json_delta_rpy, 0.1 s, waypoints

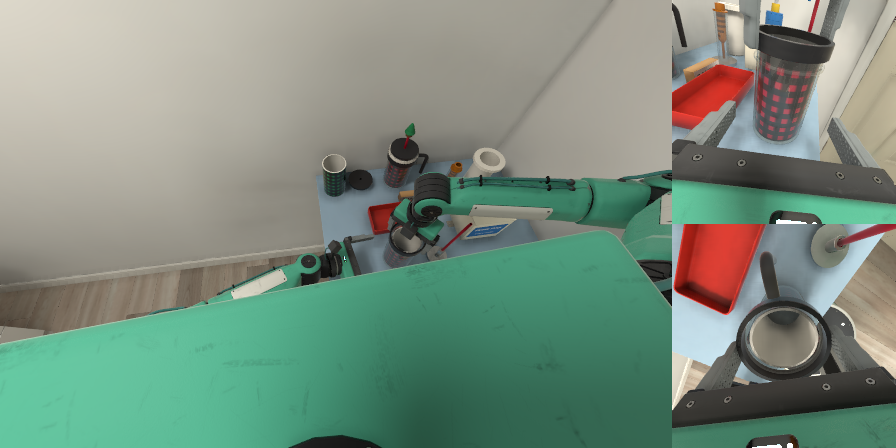R 368 -265 156, -1 -1 -100, -80 -61 1, 101. L 359 -183 86, 9 -98 -18, -100 -9 0, 110. Base. Camera 117 -14 801, 45 -9 -89, -19 -98 0

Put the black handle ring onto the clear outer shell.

{"right": {"position": {"x": -0.8, "y": 0.6, "z": -10.6}, "rotation": {"roll": 0.0, "pitch": 0.1, "yaw": 0.0}, "grip": 0.83}, "base": {"forward": 0.0, "left": -0.2, "turn_left": 0.0}}
